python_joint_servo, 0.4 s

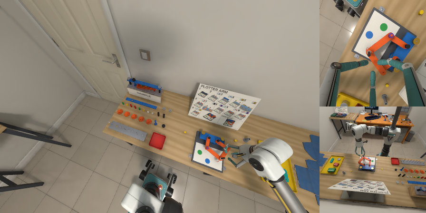R joints 129 72 -88 125 111 -104 49, 501 -327 949, 3 2 -100, 99 14 3, 29, tips 0 -21 199, 18 10 199, -18 11 199. Torso joints 180. Base. Camera 238 23 1679, 44 24 -87, 47 -88 -1
arm.servo_j([2.243, 1.255, -1.534, 2.189, 1.937, -1.823, 0.848])
arm.gripper.move(0.029)
arm.move_thumb(0.000, -0.021, 0.199)
arm.move_index(0.018, 0.010, 0.199)
arm.move_middle(-0.018, 0.011, 0.199)
torso.move(0.180)
base.move(0.000, 0.000, 0.000)

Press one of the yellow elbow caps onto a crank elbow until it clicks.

arm.servo_j([2.146, 1.103, -1.636, 1.793, 1.771, -1.754, 0.375])
arm.move_index(0.019, 0.010, 0.199)
torso.move(0.179)
